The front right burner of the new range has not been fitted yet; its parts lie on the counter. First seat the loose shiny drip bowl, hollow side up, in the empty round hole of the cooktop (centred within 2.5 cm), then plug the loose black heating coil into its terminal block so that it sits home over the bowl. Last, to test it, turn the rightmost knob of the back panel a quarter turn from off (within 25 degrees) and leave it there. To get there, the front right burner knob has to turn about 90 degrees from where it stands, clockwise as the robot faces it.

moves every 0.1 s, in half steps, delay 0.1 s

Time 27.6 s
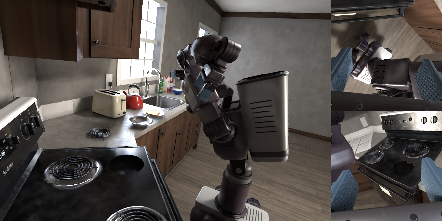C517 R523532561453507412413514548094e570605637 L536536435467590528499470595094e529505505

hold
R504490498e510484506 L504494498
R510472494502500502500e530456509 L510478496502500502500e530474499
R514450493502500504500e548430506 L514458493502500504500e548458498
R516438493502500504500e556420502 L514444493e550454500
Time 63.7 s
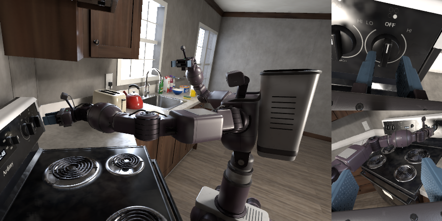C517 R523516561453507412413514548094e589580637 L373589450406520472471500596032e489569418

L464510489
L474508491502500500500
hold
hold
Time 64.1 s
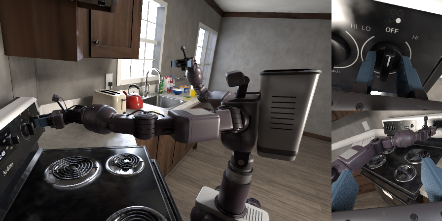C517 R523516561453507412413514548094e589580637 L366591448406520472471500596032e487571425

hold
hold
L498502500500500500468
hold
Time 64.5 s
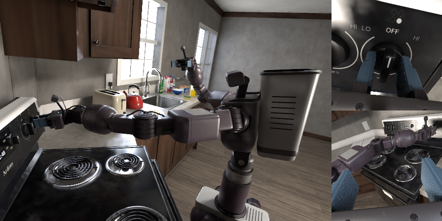C517 R523516561453507412413514548094e589580637 L366592448406520472471500596032e487572425

hold
hold
hold
hold
hold
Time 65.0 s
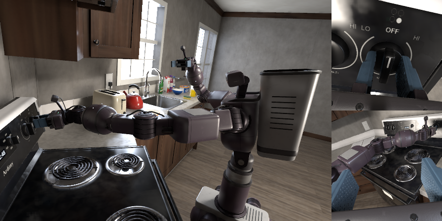C517 R523516561453507412413514548094e589580637 L365592448406520472471500596027e487572426

hold
hold
hold
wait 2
L500498502488504496500
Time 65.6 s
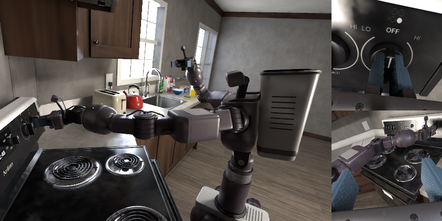C517 R523516561453507412413514548094e589580637 L365592448406520472471501596012e487572426

L500498502470506491500
L500498502445512484500e498478502
L500498502429516479500
L500498502415518475500
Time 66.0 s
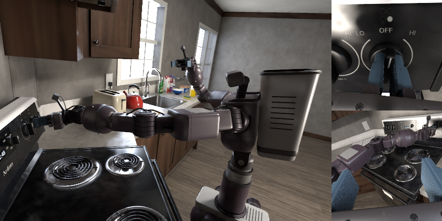C517 R523516561453507412413514548094e589580637 L365592447406520472478527594012e487570426

L500498502409520473500
L498498504405520473500
L498498504405520473500
L498498504409518475500
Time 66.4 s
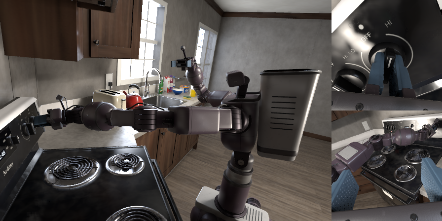C517 R523516561453507412413514548094e589580637 L366592447406520472502583555012e487564427

L498498504417518477500
L498498504433514482500
L498498504452510488500
L498498504472506493500
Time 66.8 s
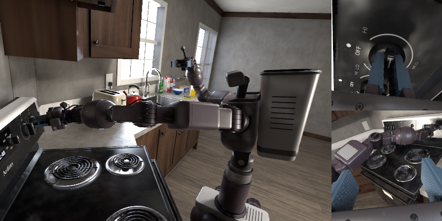C517 R523516561453507412413514548094e589580637 L366592447406521472518598511012e486560428

hold
hold
hold
L498498504500500502514
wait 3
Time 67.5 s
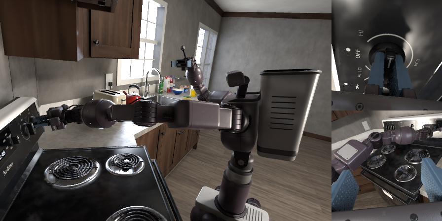C517 R523516561453507412413514548094e589580637 L366592447406521472520598506012e486560428

hold
hold
L500502498
hold
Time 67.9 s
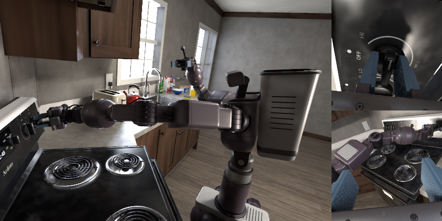C517 R523516561453507412413514548094e589580637 L365592448406520472519598506026e486560429

hold
hold
L520496505
L542492512
L563484518
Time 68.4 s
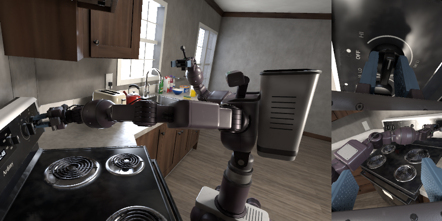C517 R523516561453507412413514548094e589580637 L366592448406520472519598506026e487560427

L571484519
L573486521
L569488521
L557488518
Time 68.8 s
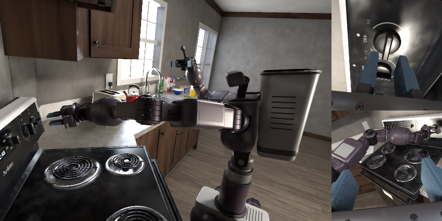C517 R523516561453507412413514548094e589580637 L380589452406520472519598506026e491553417

L542492512e511480482
L522496505
L508500504
hold
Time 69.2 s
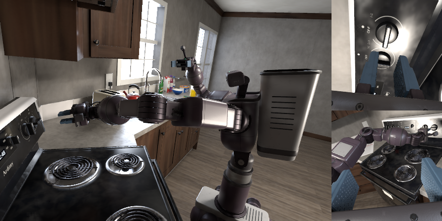C517 R523516561453507412413514548094e589580637 L389587455406520472519598506026e493550412

hold
hold
hold
hold
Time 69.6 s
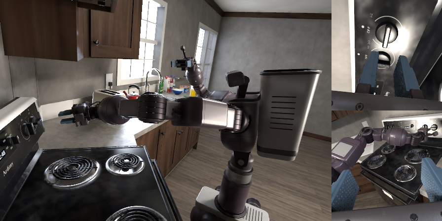C517 R523516561453507412413514548094e589580637 L389587455406520472519598506026e493550412

L500500500
hold
hold
hold
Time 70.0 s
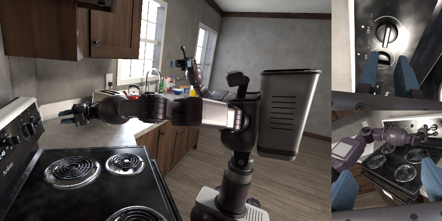C517 R523516561453507412413514548094e589580637 L389587455406520472519598506026e493550412

hold
hold
hold
hold
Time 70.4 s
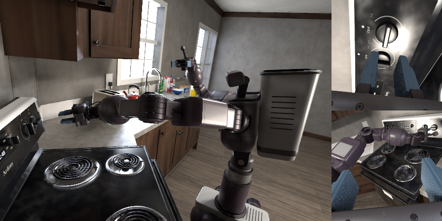C517 R523516561453507412413514548094e589580637 L389587455406520472519598506026e493550412

done
